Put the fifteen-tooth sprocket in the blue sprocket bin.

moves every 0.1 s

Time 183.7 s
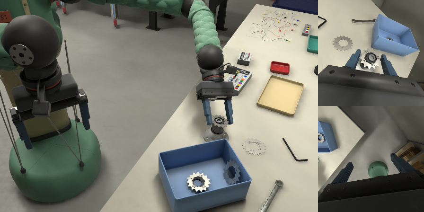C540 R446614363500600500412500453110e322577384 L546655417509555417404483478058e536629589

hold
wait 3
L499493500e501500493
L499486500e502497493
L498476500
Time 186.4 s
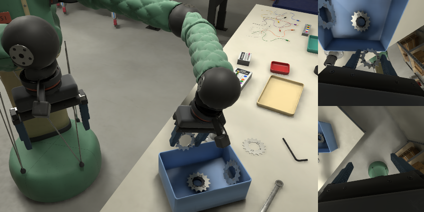C540 R446614363500600500412500453110e322577384 L515644386474594520405478480058e521608503

L490500491506502500500e480492470
L494500496e487497480
hold
hold
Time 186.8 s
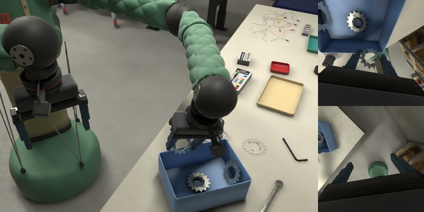C540 R446614363500600500412500453110e322578384 L513645384474594523404478480058e518605498

hold
L498503501
L497510501e493502489
Re509505501 L497517502e494500491
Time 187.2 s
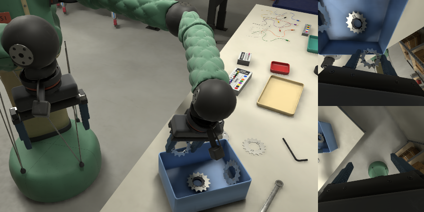C540 R446613363500600500412500453110e322577384 L513647384474594524404478480058e518605498

L497521502e494504490
Re509509501 L498527503e495514491
L497527502500499500500
L496528503
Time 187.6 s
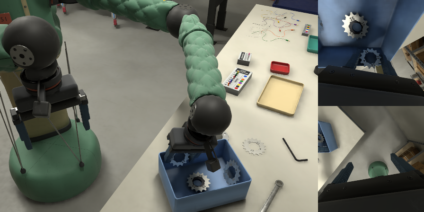C540 R446614363500600500412500453110e322578384 L512659385474594524405478480058e518607500

L496520502
L497514502
L498508502
L498504501
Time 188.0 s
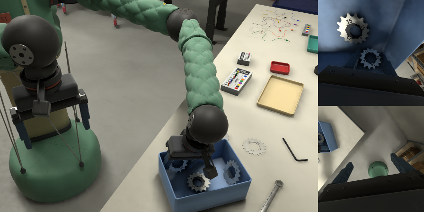C540 R446614363500600500412500453110e322577384 L511665385474594523405478479058e519611500

L499502501
hold
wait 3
L498498500
L498499500
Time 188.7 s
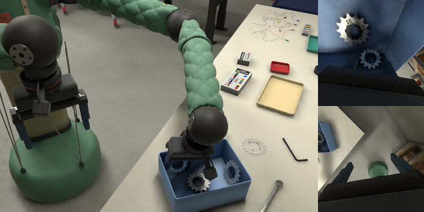C540 R446614363500600500412500453110e322577384 L511666385474594523405478479058e519612500

hold
L499499501
hold
L499499501
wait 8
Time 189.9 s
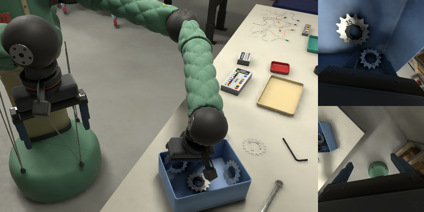C540 R446614363500600500412500453110e322577384 L512666385474594523405478479058e519612500

L498498501500500499510
hold
hold
L499498500
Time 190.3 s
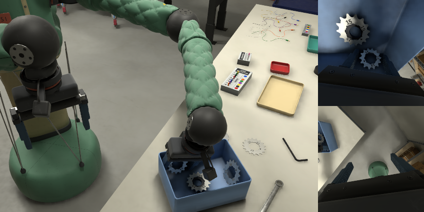C540 R446614363500600500412500453110e322577384 L511666385474594523404479479068e519612500

hold
hold
L499495500
L501490499
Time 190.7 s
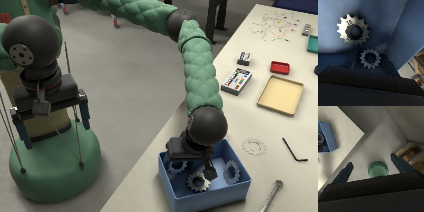C540 R446614363500600500412500453110e322577384 L512666385474594523404479479068e518612500

L502484497
L503480496
L505474495
L508466493
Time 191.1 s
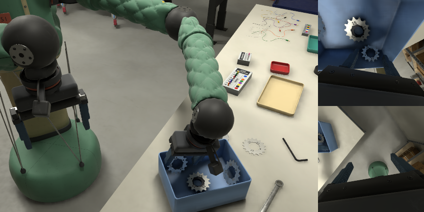C540 R446614363500600500412500453110e322577384 L514657383474594523404479479068e517608498

L513459493500501500500
L520458496499501499500e487479481
L530466506497502496512
L541482518494504493500
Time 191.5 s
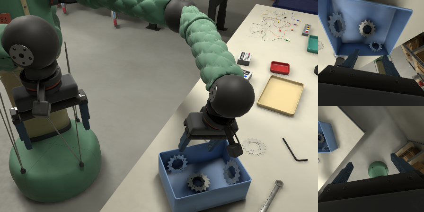C540 R446614363500600500412500453110e322577385 L524643383478595521403482482068e516600496

L548496527493505492500
L550500529492504493500e516501525
R499499501 L548500529492504493500e514499526
Re509507501 L547499528493504492500e513500525
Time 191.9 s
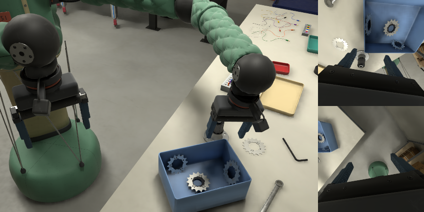C540 R446614364500600500412500453110e322577384 L545643394489599512401490490080e525598512

L547502528493504492500e512506524
R498496499 L548502527492504492500e511504524
L544514526493503494500e509510520
L538527522495502496500e505516512
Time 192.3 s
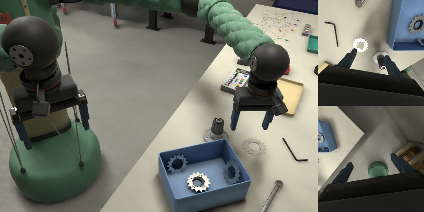C540 R446614364500600500412500453110e321578384 L565648405499600502400499496080e532599526

L529533515497501497500
L519535510
L510529506
L505520504
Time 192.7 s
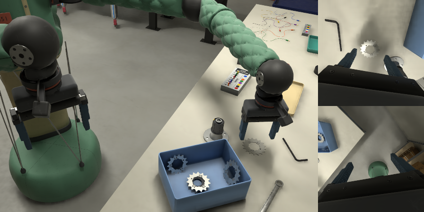C540 R446614363500600500412500453110e321578384 L572662409501600500400501496080e533605531

L503509503
hold
hold
hold
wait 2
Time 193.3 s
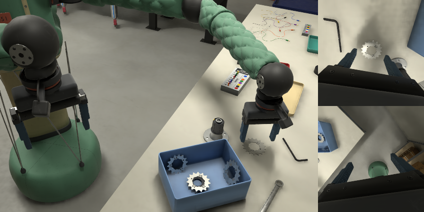C540 R446614363500600500412500453110e321578384 L573664409501600500400501496080e533606531

hold
R499498501 L498498500
hold
L498498500
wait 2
L498502501
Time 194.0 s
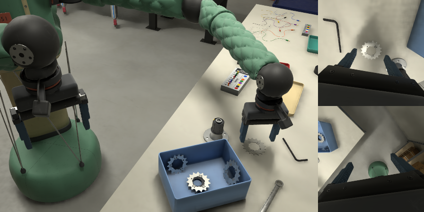C540 R446614363500600500412500453110e322577384 L573664409501600500400501496080e533606531

L498507501
L499512501500501501500
L499514501
R498499500 L498512501
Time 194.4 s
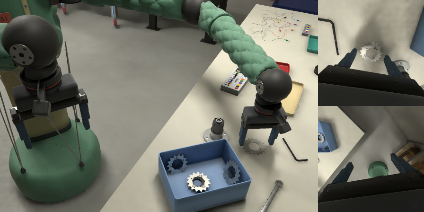C540 R446614363500600500412500453110e322577384 L573669409500600500400500497080e533609531

L498508501
L498504500
L499502500
hold
